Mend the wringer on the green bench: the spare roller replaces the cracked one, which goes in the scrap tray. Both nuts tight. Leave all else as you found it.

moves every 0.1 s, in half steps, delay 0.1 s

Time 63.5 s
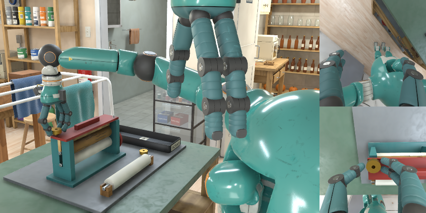C515 R419591504500600500554500584036t500473645i512526646m488526646e492541515 L511522338500600501473499596126t500575645i512426647m488426647e557500291

R498498501500620500500
R500500500499622498500
R501500502500620500500
R501500502500620500500
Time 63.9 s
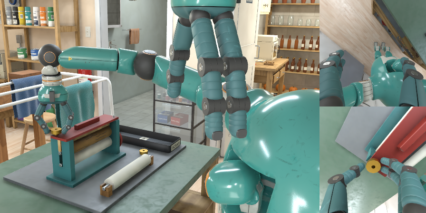C515 R418591505500600500599500511036t500473645i512526646m488526646e492540514 L511522338500600501473499596126t500575645i512426647m488426647e557500291

R501500502500622500500
R501500502500622500500
R500500500500622500500e502492499
R500500500500620500500
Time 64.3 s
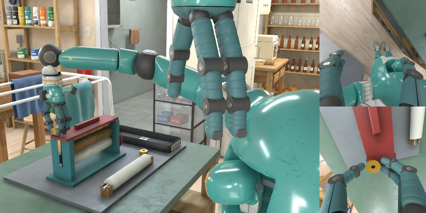C515 R419591505500600500571500429036t500473645i512526646m488526646e492539515 L511522338500600501473499596126t500575645i512426647m488426647e557500291

R500498500500620500500
R503500501500620500500
R503500501500622500500
R500500500498622501500
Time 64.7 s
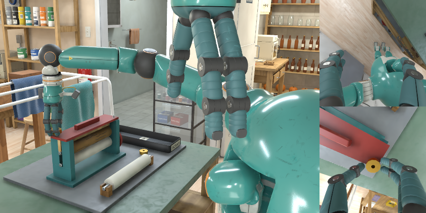C515 R419591505500600501490501400036t500473645i512526646m488526646e493538514 L511522338500600501473499596126t500575645i512426647m488426647e557500291

R500500500498612501500
R502500499499570498500
hold
R500500500500504500500
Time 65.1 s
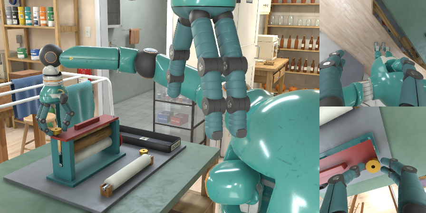C515 R419591505500600500425500434036t500473645i512526646m488526646e493538515 L511522338500600501473499596126t500575645i512426647m488426647e557500291

hold
hold
Rt500504500i500496500m500496500
R500500500500498500500t500505500i500495500m500495500
hold
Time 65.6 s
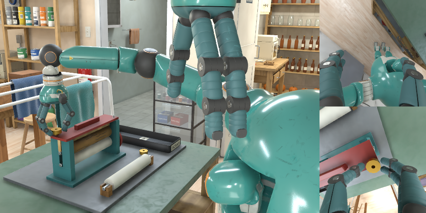C515 R419591505500600500424500435036t500473645i512526646m488526646e493538515 L511522338500600501473499596126t500575645i512426647m488426647e557500291

R500500500500498500500t500505500i500495500m500495500
R500498500500496500500t500499500i500500501m500495500
R500500500500488500500t500512496i500491497m500491497
R500500500500448500500t500525489i500481493m500482493
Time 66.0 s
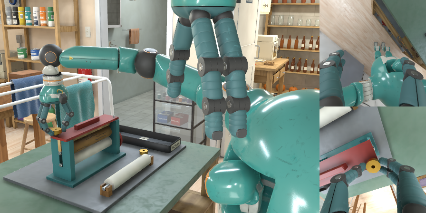C515 R419591505500600500425500434028t500476646i512522647m488522647e493538515 L511522338500600501473499596126t500575645i512426647m488426647e557500291

R500500500500404500500t500530486i500477491m500479491e499496498
R498498501500382500500
R498498501500380500500t500529486i500477491m500477491
R499498498501380502500
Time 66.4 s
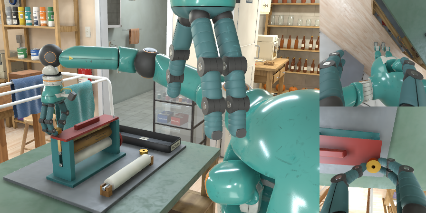C515 R419591505500600500475500403024t500479645i512520646m488520646e493538514 L511522338500600501473499596126t500575645i512426647m488426647e557500291

R499498498501380502500t500529485i500476490m500476490
R499498498500378500500
R499498498500378500500t500531485i500475490
R499498498500378500500t500531484i500475489m500475489
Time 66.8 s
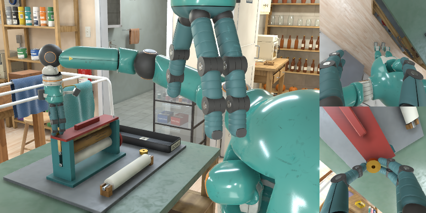C515 R419591505500600500559500419023t500479645i512520646m488520646e492539514 L511521338500600501473499596126t500575645i512426647m488426647e557500291

R499498498501380502500t500532483
R499498498501380502500i500474489m500474489e500496500
R502498499500378500500
R502498499500378500500
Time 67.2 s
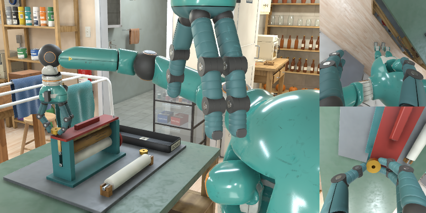C515 R418591505500600500600500495023t500480645i512520646m488520646e492539514 L511522338500600501473499596126t500575645i512426647m488426647e557500291

R500498500501380502500
R502498499501380502500
R502498499500380500500
R500498500500380500500
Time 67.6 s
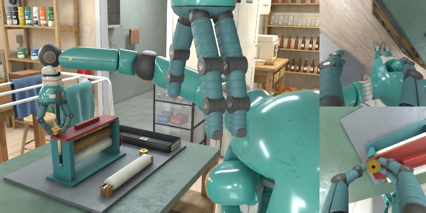C515 R419591504500600500567500574023t500479645i512520646m488520646e492540515 L511521338500600501473499596126t500575645i512426647m488426647e557500291

R500498500498378501500
R501498502498380501500e503496501
R501498502500378500500
R501498502501378502500
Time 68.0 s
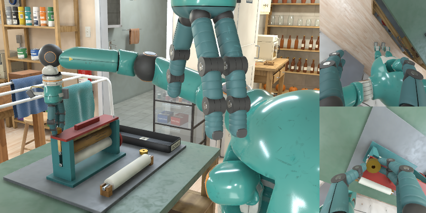C515 R419591504500600500485500599023t500479645i512520646m488520646e492540515 L511521338500600501473499596126t500575645i512426647m488426647e557500291

R500498500500378500500
R500498500500378500500
R500498500500386500500
R500498500500428500500
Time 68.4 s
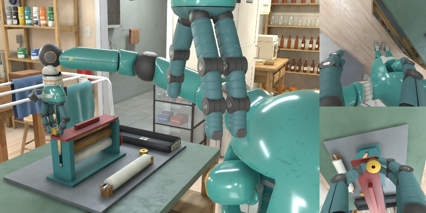C515 R419591505500600500413500550023t500479645i512520646m488520646e492541515 L511522338500600501473499596126t500575645i512426647m488426647e557500291

R500498500500472500500
hold
hold
Rt500525488i500480492m500480492
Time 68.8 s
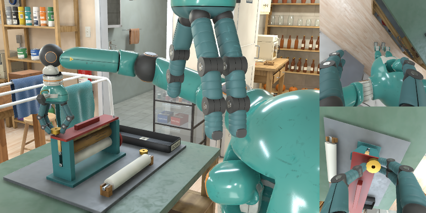C515 R419591505500600500402500520023t500479645i512520646m488520646e492541515 L511522338500600501473499596126t500575645i512426647m488426647e557500291

R500498500500502500500t500509497i500493498m500493498
R500498500500506500500t500499500i500501500m500501500
R500498500499514498500t500498500i500502500m500502500
R500500500499554498500t500497500i500503500m500503500
R499500498500596500500t500497500i500503500m500503500
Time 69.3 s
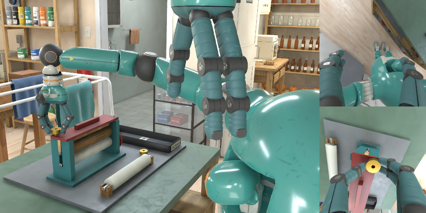C515 R419590505500600500403500525028t500477645i512522646m488522647e492541515 L511522338500600501473499596126t500575645i512426647m488426647e557500291

R499500498500616500500i500503500m500503500
R499500498500620500500e502492499
R500500500500620500500t500499500i500502500m500502500
R498500501500622500500t500499500
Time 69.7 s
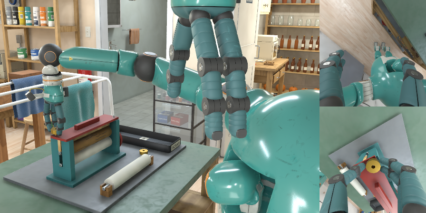C515 R419590504500600500448500586034t500474645i512525647m488525647e492541515 L511522338500600501473499596126t500575645i512426647m488426647e557500291

R498500501500620500500m500501500
R498500501500620500500t500499500
R500500500500620500500
R500500500500620500500
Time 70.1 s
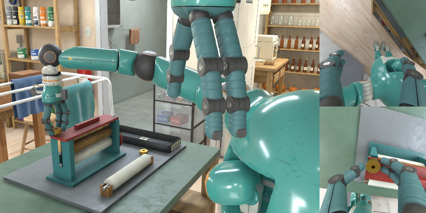C515 R419590505500600500535500594036t500473645i512526647m488526647e492540515 L511522338500600501473499596126t500575645i512426647m488426647e557500291

R498498501500622500500
R498498501500622500500e501492497
R500500500500620500500
R501500502500622500500
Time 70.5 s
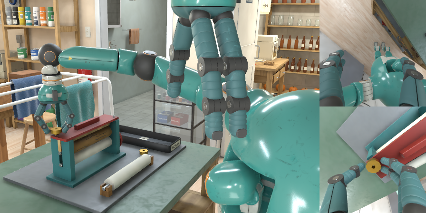C515 R418590505500600500594500533036t500473645i512526647m488526647e492540514 L511522338500600501473499596126t500575645i512426647m488426647e557500291

R501502502499622498500
R501500502500622500500
R500500500500622500500
R500498500500620500500
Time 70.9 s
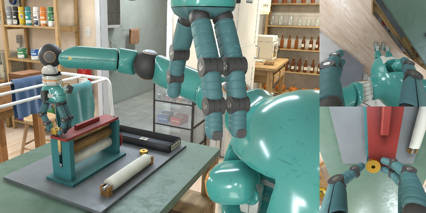C515 R419591505500600500585500447036t500473645i512526647m488526647e492539514 L511522338500600501473499596126t500575645i512426647m488426647e557500291

R501500502500620500500e502490499
R501500502500620500500
R503500501500620500500
R502500499500622500500
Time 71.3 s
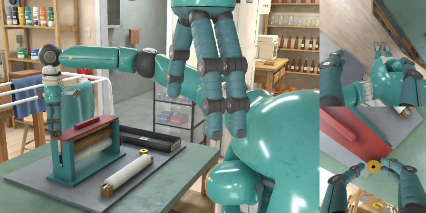C515 R419590505500600501512501401036t500473645i512526647m488526647e492538514 L511522338500600501473499596126t500575645i512426647m488426647e557500291

R502500499500622500500
R500500500498614501500
R500500500498570501500
R500500500500526500500
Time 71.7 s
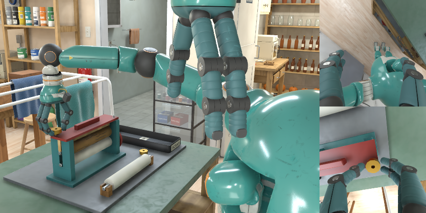C515 R419590505500600500431500427036t500473645i512526647m488526647e493538515 L511522338500600501473499596126t500575645i512426647m488426647e557500291

hold
R500500500
Rt500504500i500496500m500496500
Ri500495500m500495500
R500500500500498500500t500504500i500495500m500495500
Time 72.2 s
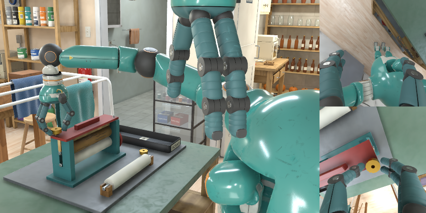C515 R419590505500600500424500436035t500473645i512526647m488526647e493538515 L511522338500600501473499596126t500575645i512426647m488426647e557500291

Rt500504500i500495500m500495500
R500500500500498500500t500499500i500499500m500495500
R500500500500496500500t500506499i500495499m500495499
R500500500500488500500t500519493i500485495m500486495
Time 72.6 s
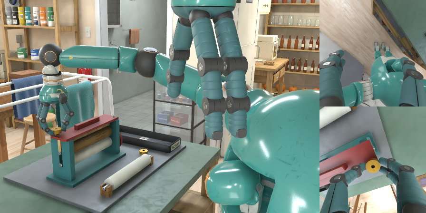C515 R419590505500600500424500435029t500476646i512522647m488521647e493538515 L511522338500600501473499596126t500575645i512426647m488426647e557500291

R501500502500448500500t500530486i500477491m500478491
R501500502500404500500t500524489i500482493m500482493
R498500501500384500500t500524490i500480493m500481493
R498498501500380500500i500480492m500480492
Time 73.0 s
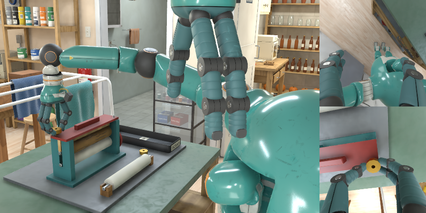C515 R419590505500600500453500412024t500479645i512520646m488520646e493538515 L511522338500600501473499596126t500575645i512426647m488426647e557500291

R500498500500378500500t500525489i500479492m500479492
R500500500500380500500e499496498
R499498498501378502500t500526488i500478491
R499498498501378502500m500478491
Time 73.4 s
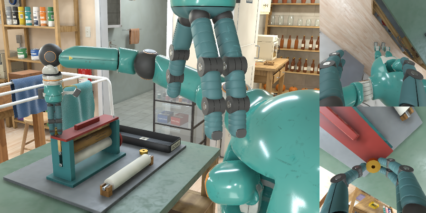C515 R419590505500600500539499408024t500479645i512520646m488520646e492539514 L510522338500600501473499596126t500575645i512426647m488426647e557500291

R500500500501380502500t500527487
R499500498500378500500t500528487i500477491m500477491
R499498498500378500500t500528486m500477490
R500498500501380502500t500529486i500476490m500476490
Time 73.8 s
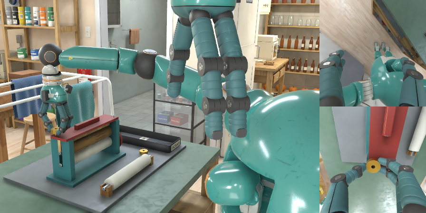C515 R419590505500600500596500473024t500479645i512520646m488520646e492539514 L511521338500600501473499596126t500575645i512426647m488426647e557500291

R500500500501380502500
R500498500501380502500t500530485i500475489m500475489
R500498500501378502500e500494500
R500498500500380500500t500531484i500474489m500474489
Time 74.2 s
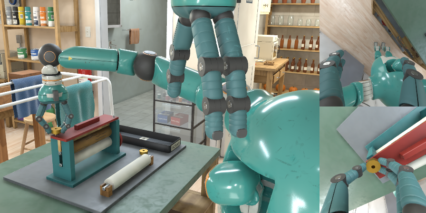C515 R419590505500600500582500557024t500479645i512520646m488520646e492540515 L511522338500600501473499596126t500575645i512426647m488426647e557500291

R500498500500380500500t500532483m500474488
R500498500498380501500
R500498500498380501500
R500498500500380500500
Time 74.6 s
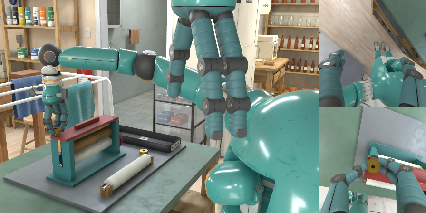C515 R419590504500600500507500600023t500479645i512519646m488519646e492540515 L511522338500600501473499596126t500575645i512426647m488426647e557500291

R500498500501378502500
R500498500498380501500
R501498502498378501500
R500498500500386500500
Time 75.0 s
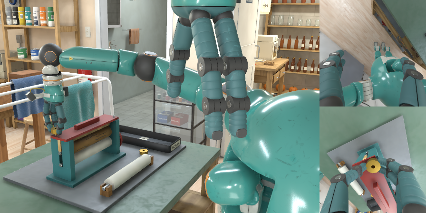C515 R419590505500600500427500569023t500479645i512519646m488519646e492541515 L511522338500600501473499596126t500575645i512426647m488426647e557500291

R500498500500428500500
R500498500500474500500
hold
hold
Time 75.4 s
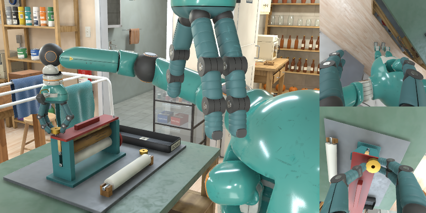C515 R419590505500600500402500521023t500479645i512519646m488519646e492541515 L511522338500600501473499596126t500575645i512426647m488426647e557500291

Rt500517493i500486495m500486495
R500498500500502500500t500499500i500499500m500499500
R500500500500504500500t500499500i500501500m500501500
R500500500500514500500t500498500i500503500m500503500
R502500499499552498500t500498500i500504500m500504500e498490497
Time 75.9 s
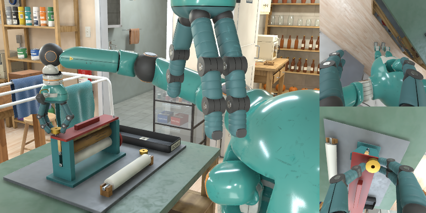C515 R419590505500600500402500522027t500476645i512521647m488520647e492541515 L511522338500600501473499596126t500575645i512426647m488426647e557500291

R499500498499594498500t500498500
R499498498500614500500m500502500
R499502498500616500500i500502500m500502500
R500500500500618500500t500499500i500502500m500502500
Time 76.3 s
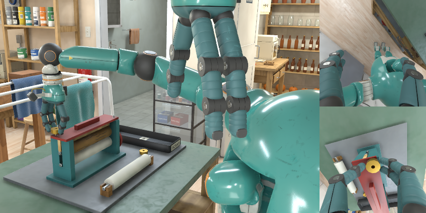C515 R419590504500600500430500572033t500474645i512524647m488524647e492540515 L511522338500600501473499596126t500575645i512426647m488426647e557500291

R498500501500618500500
R498500501500618500500t500499500
R498500501500618500500m500501500
R500500500500618500500
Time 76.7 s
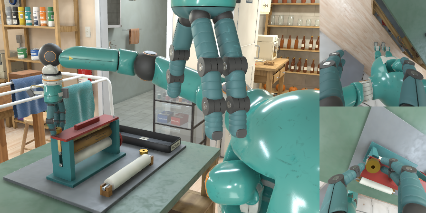C515 R419590505500600500510500600036t500473645i512526647m488526647e492540515 L511522338500600501473499596126t500575645i512426647m488426647e557500291

R500498500500618500500
R498498501500618500500
R498500501499618498500e500490496
R500500500499618498500
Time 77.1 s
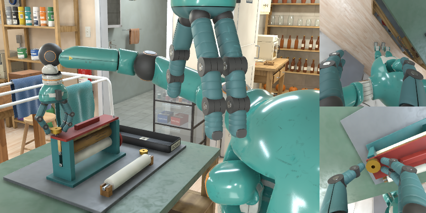C515 R418590505500600500582500557036t500473645i512526647m488526647e492540515 L511522338500600501473499596126t500575645i512426647m488426647e557500291

R501500502500618500500
R501500502500616500500
R501500502500618500500
R500500500500618500500
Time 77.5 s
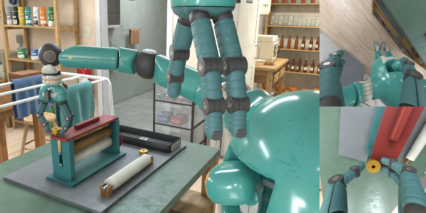C515 R418590505500600500597500474036t500473645i512526647m488526647e492539514 L511522338500600501473499596126t500575645i512426647m488426647e557500291

R500500500500618500500
R501500502500620500500
R501500502500618500500
R501500502499618498500
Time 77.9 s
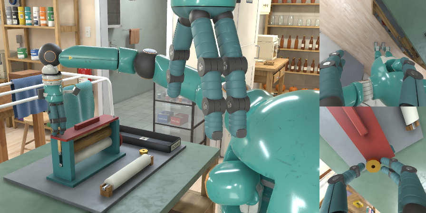C515 R419590505500600500543500410036t500473645i512526647m488526647e492539514 L511522338500600501473499596126t500575645i512426647m488426647e557500291

R502500499499610498500
R502500499500572500500
hold
hold
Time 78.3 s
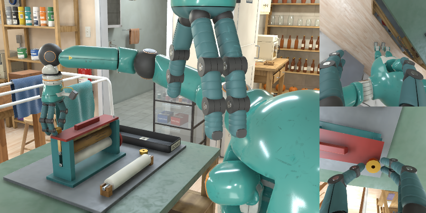C515 R419590505500600500472500404036t500473645i512526647m488526647e492539514 L511522338500600501473499596126t500575645i512426647m488426647e557500291

hold
Rt500504500i500495500m500495500
R500500500500498500500
Rt500504500i500495500m500495500
R500500500500498500500t500504500i500495500m500495500
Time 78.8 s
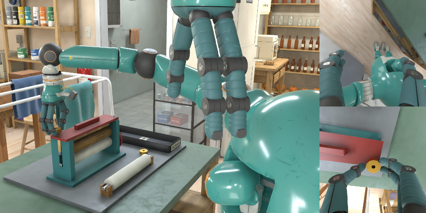C515 R419590505500600500470500404031t500475645i512523647m488524647e493538515 L511522338500600501473499596126t500575645i512426647m488426647e557500291

R500500500500496500500t500501500i500499500m500499500
R500500500500488500500t500512496i500490497m500490497
R498500501500450500500t500525489i500480492m500481492e501492497
R498500501500408500500t500533483i500473488m500474488
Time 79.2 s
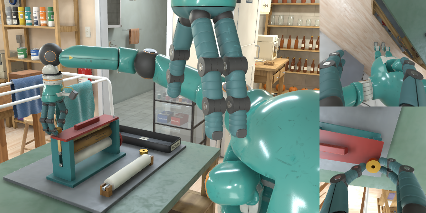C515 R419590505500600500475500403027t500477645i512522647m488522647e493539515 L511522338500600501473499596126t500575645i512426647m488426647e557500291

R497498499500388500500m500475489
R497498499500382500500i500474489m500474489
R499498498500380500500
R499498498501382502500
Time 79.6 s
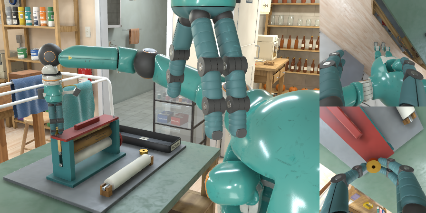C515 R419590505500600500548500412023t500480644i512520646m488520646e492538514 L511522338500600501473499596126t500575645i512426647m488426647e557500291

R499498498501382502500
R499498498500382500500
R499498498500382500500
R501498497500382500500
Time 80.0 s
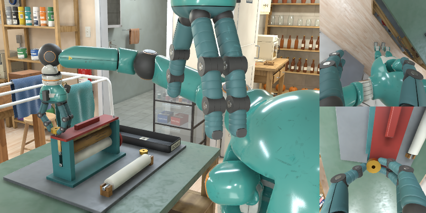C515 R418590505500600500598500480023t500480644i512520646m488520646e492539514 L511521338500600501473499596126t500575645i512426647m488426647e557500291

R502498499500382500500
R502498499500382500500
R502498499498382501500e503496501
R502498499499382503500
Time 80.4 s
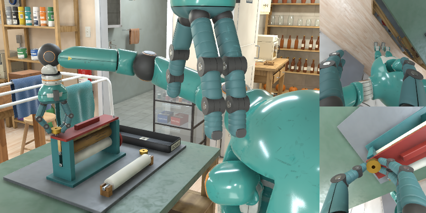C515 R418590504500600500578500562023t500480644i512520646m488520646e492540514 L510522338500600501473499596126t500575645i512426647m488426647e557500291

R500498500501384502500
R500498500500382500500
R501498502500382500500
R501498502500382500500
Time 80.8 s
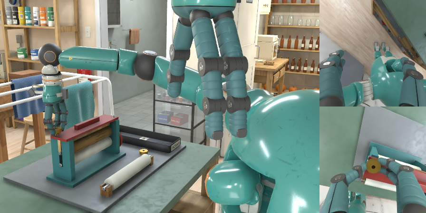C515 R419590504500600500503500600023t500479644i512520646m488520646e492540514 L511522338500600501473499596126t500575645i512426647m488426647e557500291

R501498502500382500500
R501498502500382500500
R501496502498384501500
R501494502500390500500
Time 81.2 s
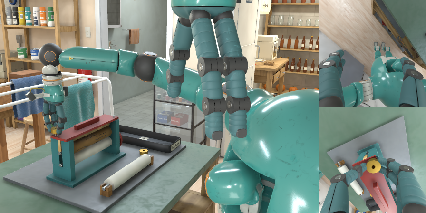C515 R419590505500600500426500567023t500479644i512520646m488520646e492541515 L511522338500600501473499596126t500575645i512426647m488426647e557500291

R500496500500430500500e499494498
R500498500500474500500
R500498500
R500498500500500500500
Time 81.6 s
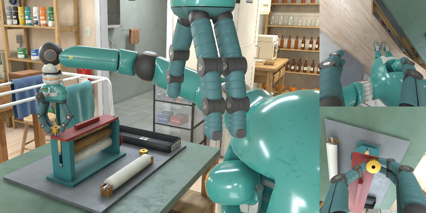C515 R419589505500600500402500521023t500479644i512520646m488520646e492540515 L510522338501600501473499596126t500575645i512426647m488426647e557500291

R500500500
R500498500
R502486499
R504474495500508500500
R517468477500536500500
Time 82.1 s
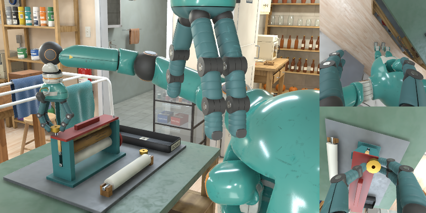C515 R419588505500600500402500521023t500479644i512520646m488520646e492540515 L510522338500600501473499596126t500575645i512426647m488426647e557500291

R533470456500568500500
R542480444500586500500
R546492440500594500500
R545502438499596498500
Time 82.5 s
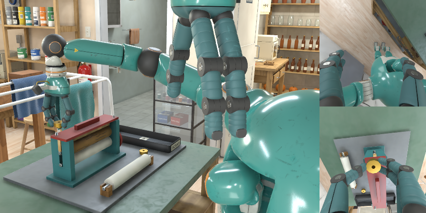C515 R425583497500600500420500559023t500479644i512520646m488520646e496537517 L511522338500600501473499596126t500575645i512426647m488426647e557500291

R543506441499598498500
R542512444499602498500
R538524449498608501500e511492508
R532538459498612501500e508498507
